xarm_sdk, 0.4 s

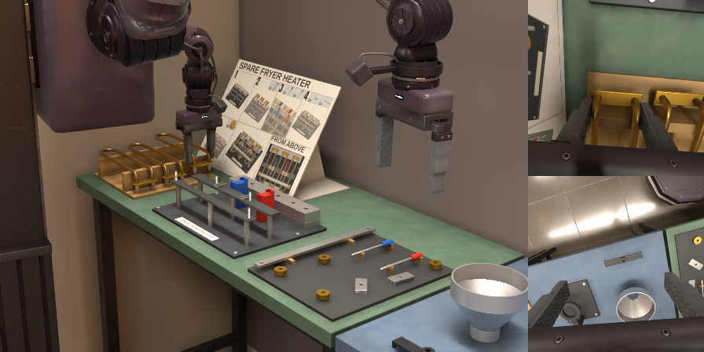R 356 -500 338, 0 0 -100, 0 100 0, 110. L 442 476 67, 0 0 -100, -99 -17 0, 53. Base. Camera -305 -1364 702, 43 84 -33, 89 -45 0
right.set_servo_cartesian([355.9, -499.9, 338.2, 180.0, -0.2, 179.9])
right.set_gripper_position(850)
left.set_servo_cartesian([441.6, 475.8, 67.0, 179.9, -0.2, -80.1])
left.set_gripper_position(406)
base.move(0.0, 0.0, 0.0)

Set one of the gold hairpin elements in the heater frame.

right.set_servo_cartesian([355.0, -500.0, 338.4, 179.9, -0.1, 179.9])
left.set_servo_cartesian([444.6, 460.8, 139.5, 179.9, -0.1, -76.5])
left.set_gripper_position(330)
